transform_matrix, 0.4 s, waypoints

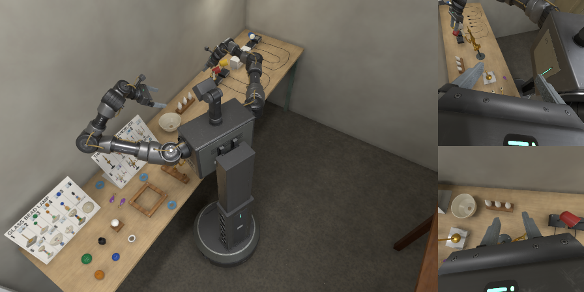R 743 -362 353, 49 38 -78, 65 -76 3, 46. L 322 161 687, -8 -78 -62, -99 15 -6, 110. Base. Camera -777 507 1752, 50 -31 -80, -57 -82 -4
right matrix: 0.584 0.645 0.493 0.743 0.519 -0.763 0.385 -0.362 0.625 0.031 -0.780 0.353; gripper: 0.046
left matrix: -0.141 -0.986 -0.085 0.322 -0.607 0.154 -0.779 0.161 0.782 -0.058 -0.621 0.687; gripper: 0.110
base: 0.000 0.000 0.000

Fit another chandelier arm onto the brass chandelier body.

right matrix: 0.499 0.761 0.415 0.727 0.624 -0.647 0.438 -0.266 0.602 0.040 -0.798 0.378
left matrix: -0.141 -0.986 -0.084 0.321 -0.607 0.154 -0.779 0.160 0.782 -0.059 -0.621 0.687
